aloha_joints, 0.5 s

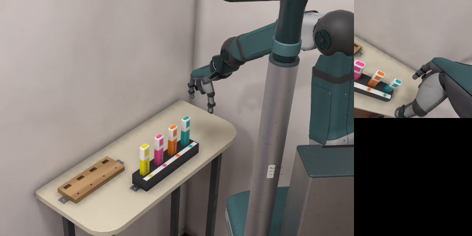R joints -27 0 126 18 -1, 459 224 210, 0 -1 -100, 88 47 -1, 51, tips 15 2 124, 15 92 126, 6 43 74. Torso joints 574. Base. Camera -905 455 1083, 82 -10 -56, -10 -99 3
[-0.479, -0.003, 2.199, 0.306, -0.017, 0.53, 0.015, 0.002, 0.124, 0.015, 0.092, 0.126, 0.006, 0.043, 0.074, 0.574, 0.000, 0.000, 0.000]

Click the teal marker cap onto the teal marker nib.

[-0.473, -0.028, 2.212, 0.312, -0.004, 0.53, 0.015, 0.001, 0.124, 0.015, 0.092, 0.125, 0.006, 0.043, 0.074, 0.574, 0.000, 0.000, 0.000]
